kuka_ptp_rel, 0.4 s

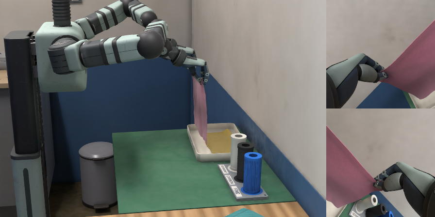R joints 102 29 91 112 85 45 -10, 563 -91 305, 34 -1 -94, 94 1 34, 0, tips 12 33 105, 20 39 104, 3 40 107, -10 38 102. L joints 114 31 75 116 73 39 -7, 560 115 305, 34 0 -94, -94 -1 -34, 0, tips 12 -33 105, 17 -42 106, 2 -39 106, -11 -38 102. Torso joints 806. Base. Camera 197 -1880 780, 11 95 -30, 99 -12 -1

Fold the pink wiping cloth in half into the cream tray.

R: PTP_REL {A1 -0.12, A2 -0.25, A3 -0.06, A4 -0.58, A5 -0.34, A6 0.03, A7 -0.49}
L: PTP_REL {A1 -0.21, A2 0.27, A3 -0.06, A4 -0.34, A5 -0.57, A6 0.02, A7 -0.75}
SET_base({forward 5.2, left 2.9, turn_left 0.00})
